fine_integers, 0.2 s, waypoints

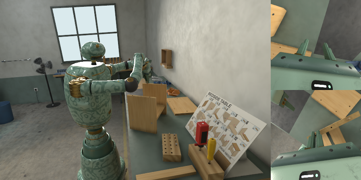R 448 159 1111, 21 37 -90, 87 -50 0, 6. L 426 373 1011, -1 -1 -100, -28 96 0, 50. Base. Camera 575 -1039 1443, -18 93 -32, 98 17 -7
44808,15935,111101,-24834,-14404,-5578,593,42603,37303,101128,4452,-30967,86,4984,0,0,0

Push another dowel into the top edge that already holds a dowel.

44777,15916,111048,-24837,-14403,-5564,2093,42627,37274,101142,4453,-30967,82,4984,0,2,-3
